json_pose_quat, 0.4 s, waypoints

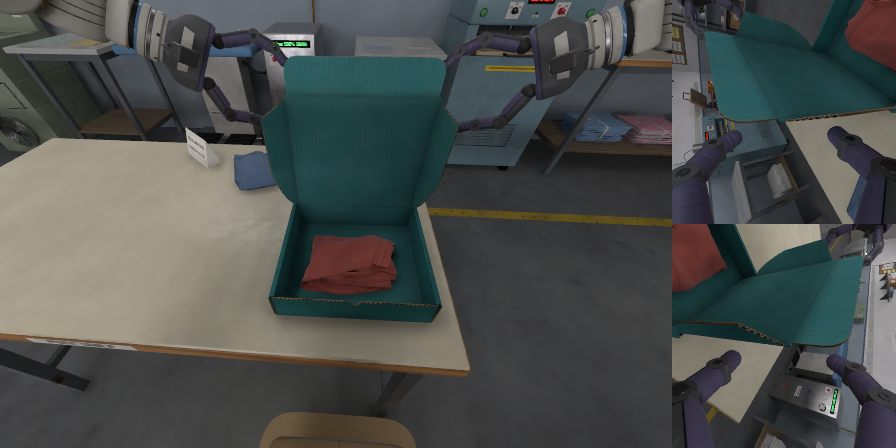R 564 -170 310, 34 79 -51, 36 40 85, 83, tips 0 -50 146, 0 50 147. L 566 142 311, 34 -79 -51, -36 40 -85, 83, tips 0 51 146, 0 -49 147. Base. Camera 116 5 456, 70 4 -71, 6 -100 0
{"right": {"position": [0.564, -0.170, 0.310], "rotation": [0.056, 0.248, 0.834, 0.490], "gripper": 0.083, "thumb": [0.000, -0.050, 0.146], "index": [0.000, 0.050, 0.147]}, "left": {"position": [0.566, 0.142, 0.311], "rotation": [0.058, -0.248, 0.834, -0.490], "gripper": 0.083, "thumb": [0.000, 0.051, 0.146], "index": [0.000, -0.049, 0.147]}, "base": [0.000, 0.000, 0.000]}

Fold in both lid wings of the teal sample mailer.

{"right": {"position": [0.566, -0.154, 0.308], "rotation": [0.039, 0.254, 0.872, 0.416]}, "left": {"position": [0.568, 0.126, 0.307], "rotation": [0.039, -0.255, 0.872, -0.416]}}
